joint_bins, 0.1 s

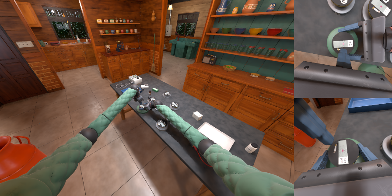R joints 39 20 -43 76 -114 42 -33, 962 -11 43, 49 69 -53, 81 -58 0, 90. L joints 51 13 -45 73 46 -88 162, 949 10 98, 16 -23 -96, -83 -56 0, 0. Torso joints 781. Camera 154 -6 755, 80 -5 -59, -6 -100 0

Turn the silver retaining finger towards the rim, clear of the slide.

128 128 128 127 131 128 125 254 128 128 128 128 128 128 128 1 128
